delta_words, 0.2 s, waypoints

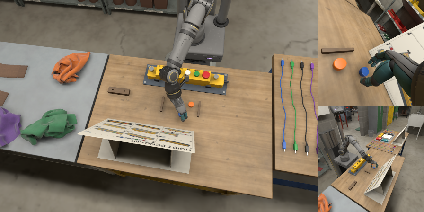R 36 1000 377, 1 100 0, 34 0 -94, 45, tips 13 10 104, 20 68 105, 6 68 105. Base. Camera 1035, -6 92 38, 100 7 0

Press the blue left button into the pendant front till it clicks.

R right 1 down 5 away 1 tipaway 0 close 9t500505500i500495500m500495500 B500500500
